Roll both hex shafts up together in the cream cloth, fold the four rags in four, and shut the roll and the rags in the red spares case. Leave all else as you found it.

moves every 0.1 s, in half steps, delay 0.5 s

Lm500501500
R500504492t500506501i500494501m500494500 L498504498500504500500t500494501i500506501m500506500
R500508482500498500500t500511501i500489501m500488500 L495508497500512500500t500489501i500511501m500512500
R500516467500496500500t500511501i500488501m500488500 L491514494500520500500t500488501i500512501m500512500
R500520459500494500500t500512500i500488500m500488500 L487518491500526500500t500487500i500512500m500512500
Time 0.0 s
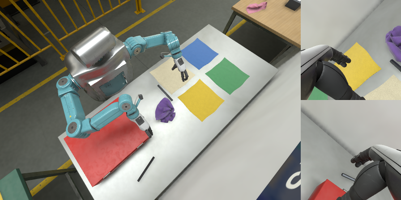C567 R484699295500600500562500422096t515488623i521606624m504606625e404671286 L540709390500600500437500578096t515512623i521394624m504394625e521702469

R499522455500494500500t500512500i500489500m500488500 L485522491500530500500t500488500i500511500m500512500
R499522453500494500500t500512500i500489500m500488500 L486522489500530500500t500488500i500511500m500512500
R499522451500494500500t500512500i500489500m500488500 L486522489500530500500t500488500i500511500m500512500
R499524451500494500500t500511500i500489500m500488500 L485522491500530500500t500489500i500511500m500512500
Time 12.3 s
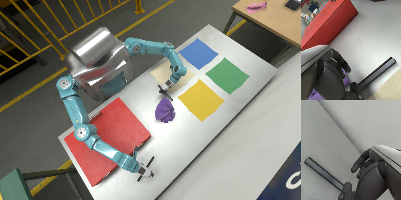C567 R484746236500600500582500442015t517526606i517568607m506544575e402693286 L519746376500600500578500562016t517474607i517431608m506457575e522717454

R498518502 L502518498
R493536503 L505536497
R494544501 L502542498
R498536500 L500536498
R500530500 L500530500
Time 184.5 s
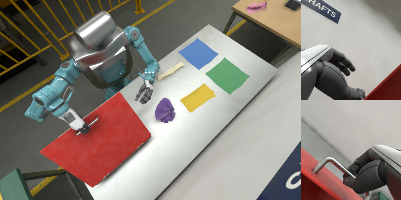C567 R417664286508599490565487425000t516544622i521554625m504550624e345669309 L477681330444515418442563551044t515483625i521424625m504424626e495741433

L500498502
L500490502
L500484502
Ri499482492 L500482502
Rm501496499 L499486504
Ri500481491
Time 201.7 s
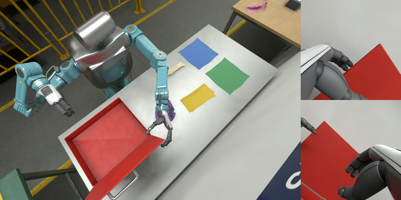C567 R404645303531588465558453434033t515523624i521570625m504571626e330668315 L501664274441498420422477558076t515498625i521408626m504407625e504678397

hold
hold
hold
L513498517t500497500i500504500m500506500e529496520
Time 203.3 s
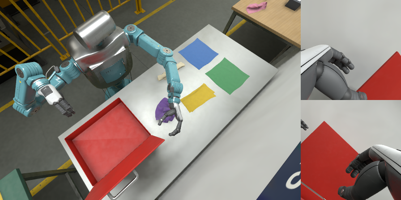C567 R404644303531588465558453434033t515523624i521570625m504571626e329667316 L513670288431507428428484568055t515487625i521418626m504418625e515683408

L504522529495526473500
L504524529495524473500
L504524529497524473500
L504524529497524473500
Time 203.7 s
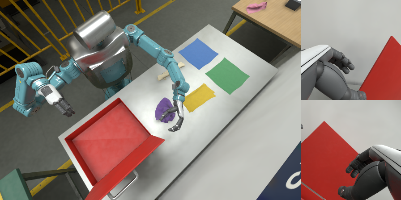C567 R404644303531588465558453434033t515523624i521570625m504571626e329667316 L514676295422520441439500580055t515487625i521418626m504418625e516688409

L502522529496524471500
L502522529496524471500
L502522529497524473500
L502524529497524473500
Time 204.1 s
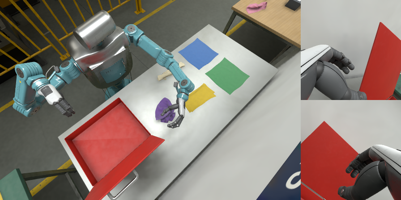C567 R404644303531588465558453434033t515523624i521570625m504571626e329667316 L515682303418536456458514590056t515488624i521418626m504418625e516688409

L502524529497524473500
L500526529497524473500
L499528526497526473500
L500530522495526473500
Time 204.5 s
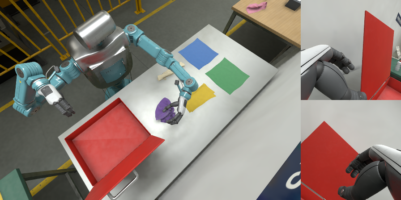C567 R404644303531588465558453434033t515523624i521570625m504571626e329667316 L516686308420550467476523594056t515488624i521418626m504418625e515686408

L498532522495524473500
L497532524498524471500e484482487
L499532524498524471500e490488490
L496530522497524473500e496498497
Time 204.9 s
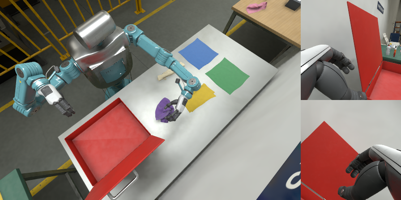C567 R404644303531588465558453434033t515523624i521570625m504571626e329667316 L516692315426564479497528596056t515488624i521418626m504418625e514682406

L496532522497524473500e510514510
L497532524495524473500
L497534524495524473500
L497534524497524473500
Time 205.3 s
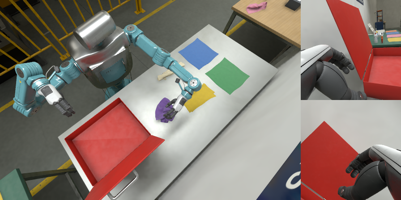C567 R404644303531588465558453434033t515523624i521570625m504571626e329667316 L516699320438578489520529593056t515488624i521418626m504418625e509677401

L495532524497524473500
L495532526497524473500
L495532526495524475500
L497532524495524475500
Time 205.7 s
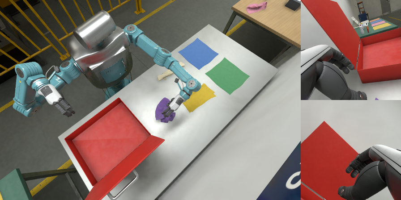C567 R404644303531588465558453434033t515523624i521570625m504571626e329667316 L516707325454589496542526587056t515488624i521418626m504418625e511679403

L497534524497524473500
L495534524497524473500
L495532524497524475500
L498524520498518481500
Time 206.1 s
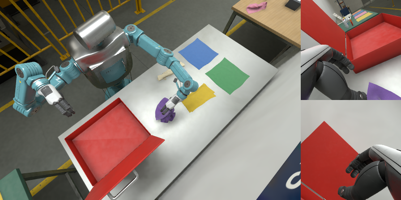C567 R404644303531588465558453434033t515523624i521570625m504571626e329667316 L516714330472596501561517577056t515488624i521418626m504418625e516684408

L498516512498512487500
L499510506499506494500
hold
hold
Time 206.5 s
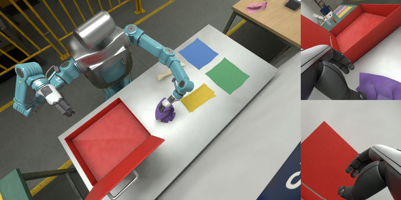C567 R404644303531588465558453434033t515523624i521570625m504571626e329667316 L516721335492600501576506565056t515488624i521418626m504418625e519689413

L500498500500500500500
hold
B501503500
B503511500
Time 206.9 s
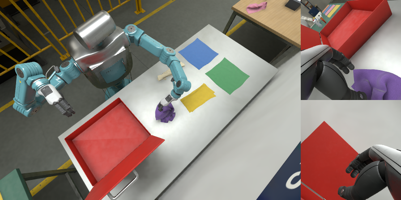C567 R404644303531588465558453434033t515523624i521570625m504571626e329667316 L516724338500600500581500559056t515488624i521418626m504418625e521691415

B506522500
B510533500
B513544500
B515552500
B517557500
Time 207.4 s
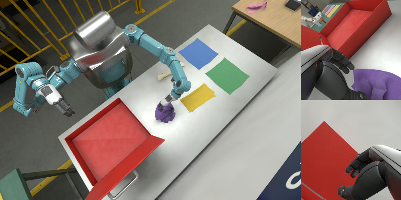C567 R404644303531588465558453434033t515523624i521570625m504571626e330667316 L516724338500600500581500559056t515488624i521418626m504418625e521691416

B518560500
B518561500
B518560500
B517557500
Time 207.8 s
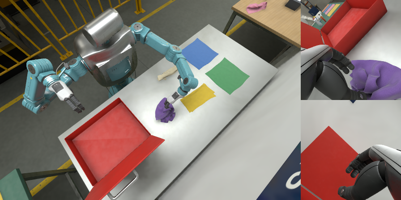C567 R417644308532588465558453434033t515523624i521570625m504571626e343667321 L529724343500600500581500559056t515488624i521418626m504418625e534691421

B515551500
B513543500
B510534500
B507523500
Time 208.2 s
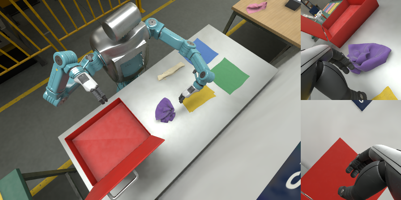C567 R442644318531588465558453434033t515523624i521570625m504571626e368667332 L555724353500600500581500559056t515488624i521418626m504418625e559691431

B503512500
hold
hold
hold
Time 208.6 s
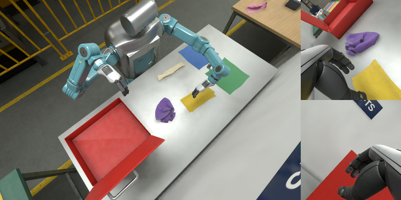C567 R465644328531588464559453434033t515523624i521570625m504571626e390667340 L577724363500600500581500559056t515488624i521418626m504418625e581691440

hold
hold
R500500500
hold
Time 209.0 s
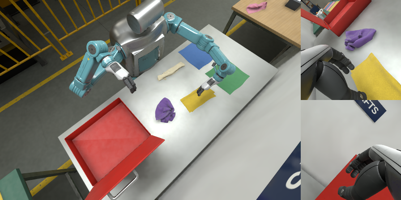C567 R471644330531588465558453434033t515523624i521570625m504571626e396667343 L583724365500600500581500559056t515488624i521418626m504418625e587691443

hold
L500520500
L502540502
L504562503
L504572503
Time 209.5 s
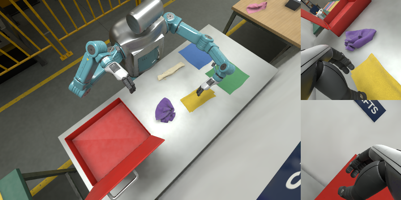C567 R470644330531588465558453434033t515523624i521570625m504571626e396667343 L583724365500600500581500559056t515488624i521418626m504418625e587691443

L504580503500500498500
L504576503
L502560502
L502540500
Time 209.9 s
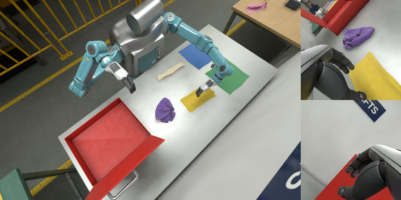C567 R470644330531588465558453434033t515523624i521570625m504571626e396667343 L583730365500600500581500559056t515488624i521418626m504418625e587693443

L500526500
L500522500
L500518500
L500514500
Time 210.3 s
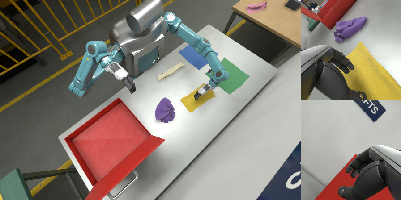C567 R470644330531588465558453434033t515523624i521570625m504571626e396667343 L584746366501600500581499559056t515488624i521418626m504418625e586700445

L500508500
L500506500
hold
Li500499499
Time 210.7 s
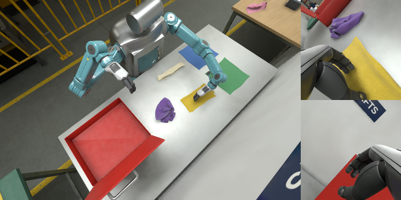C567 R470644330531588465558453434033t515523624i521570625m504571626e396667343 L584751366500600500581499559056t515488624i521418626m504418625e585703445

hold
L502504500502498498500
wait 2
Lt500495500i500505501m500505501
L500506500
